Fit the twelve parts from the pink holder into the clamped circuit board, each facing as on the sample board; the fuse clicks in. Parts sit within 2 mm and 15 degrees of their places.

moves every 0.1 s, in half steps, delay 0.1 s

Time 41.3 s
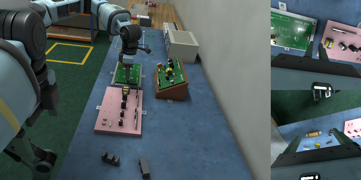C535 R461583323500600500506500600110e456549250 L505624449501600499494500400019e452552503

L478498388
L478500384
L480500386e564488426
L478500386
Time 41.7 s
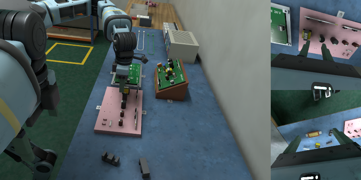C535 R461583323500600500506500600110e456549250 L500623425501600500493500400040e465551491

L478502386500502500500
L478506388
L482508398500500500500e544500412
L484518414
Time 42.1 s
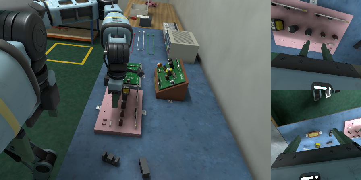C535 R461583323500600500506500600110e455548250 L494624396500600500492500400040e480550467

L488522438
L494524464
L498522484
L500518496
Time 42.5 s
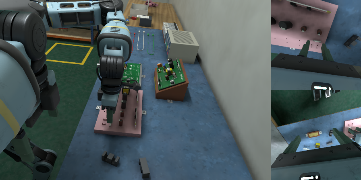C535 R461583323500600500506500600110e455548250 L492628385500600500493500400040e484552459

L500512500
hold
L500502500
hold
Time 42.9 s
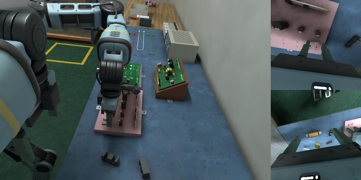C535 R461583323500600500506500600110e455548250 L492631384500600500493500400040e484554458

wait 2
L500504502500498500500
L500510502500496500500
L500514502
L500516500
